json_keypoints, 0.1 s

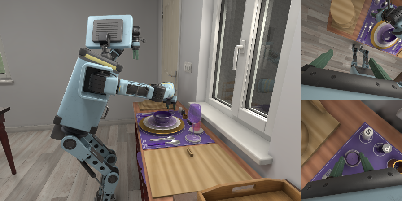R 618 87 52, 28 30 -91, 74 -67 0, 47. L 355 246 470, 0 0 -100, 0 -100 0, 110. Base. Camera 79 -1151 524, 27 92 -29, 96 -28 -1
{"right": {"points": [584.8, 50.9, 161.1, 593.3, 109.6, 51.6, 642.7, 65.1, 51.8]}, "left": {"points": [354.8, 246.0, 589.9, 354.7, 180.7, 470.1, 354.6, 310.7, 469.7]}, "base": [0.0, 0.0, 0.000]}

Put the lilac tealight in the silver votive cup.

{"right": {"points": [579.9, 51.3, 184.2, 586.9, 111.3, 74.6, 639.2, 64.0, 74.8]}, "left": {"points": [354.7, 246.0, 590.0, 354.5, 180.6, 470.2, 354.5, 310.6, 469.8]}}
